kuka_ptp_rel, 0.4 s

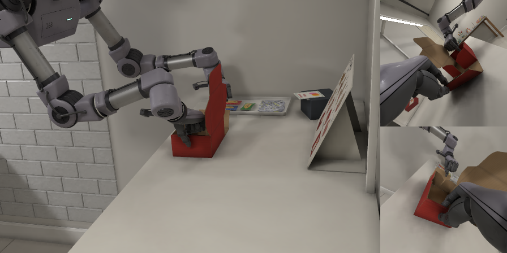R joints 19 -5 92 43 -95 -68, 509 -90 53, 4 20 -98, 19 96 21, 0, tips 14 39 124, 21 53 125, 5 44 63, -12 42 57, -28 40 51. L joints 16 20 81 88 -75 -87, 536 204 47, 31 -50 -81, -17 81 -56, 0, tips 14 -38 124, 21 -50 126, 5 -45 63, -12 -43 56, -28 -40 51. Torso joints 477. Base. Camera 932 -1390 588, -29 90 -34, 96 28 -8

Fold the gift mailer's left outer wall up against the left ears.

R: PTP_REL {A1 0.04, A2 -0.02, A3 -0.31, A4 -0.02, A5 0.21, A6 -0.19}
L: PTP_REL {A1 -3.08, A2 -8.44, A3 13.63, A4 -21.80, A5 -1.51, A6 5.93}
L: SET_thumb({thumb_x -1.1, thumb_y 7.8, thumb_z 1.6})
L: SET_index({index_x 1.0, index_y -8.4, index_z 2.3})
